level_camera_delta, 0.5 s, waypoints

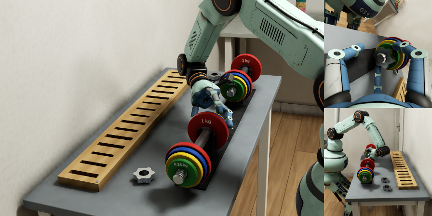R 123 562 1102, 23 38 -90, -82 -42 -39, 74, tips 0 -44 147, 41 22 146, -39 23 147. Base. Camera 635, -3 42 91, 100 6 0

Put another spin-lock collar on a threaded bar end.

R489481524511499510492t500502500i496499500m503498500 B500500500
